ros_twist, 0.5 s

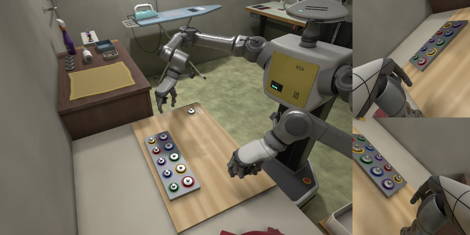R 626 -272 107, 1 0 -100, 99 12 1, 36, tips 13 15 134, 16 87 136, 7 47 80, -11 44 71. L 620 214 127, 0 0 -100, -91 42 0, 36, tips 13 -15 134, 17 -87 135, 7 -47 80, -11 -43 71. Base. Camera 1003 483 713, -38 -68 -62, -84 53 -7

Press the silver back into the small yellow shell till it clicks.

right_twist: {linear: {x: -0.119, y: -0.079, z: 0.034}, angular: {x: 0.01, y: 0.01, z: -0.04}}
right_gripper: {position: 0.036}
right_thumb: {thumb_x: 0.000, thumb_y: 0.000, thumb_z: 0.000}
right_index: {index_x: 0.000, index_y: 0.000, index_z: 0.000}
right_middle: {middle_x: 0.000, middle_y: 0.000, middle_z: 0.000}
right_ring: {ring_x: 0.000, ring_y: 0.000, ring_z: 0.000}
left_twist: {linear: {x: 0.000, y: -0.001, z: 0.000}, angular: {x: 0.00, y: 0.00, z: 0.00}}
left_gripper: {position: 0.036}
left_thumb: {thumb_x: 0.000, thumb_y: 0.000, thumb_z: 0.000}
left_index: {index_x: 0.000, index_y: 0.000, index_z: 0.000}
left_middle: {middle_x: 0.000, middle_y: 0.000, middle_z: 0.000}
left_ring: {ring_x: 0.000, ring_y: 0.000, ring_z: 0.000}
cmd_vel: {linear: {x: 0.000, y: 0.000}, angular: {z: 0.000}}
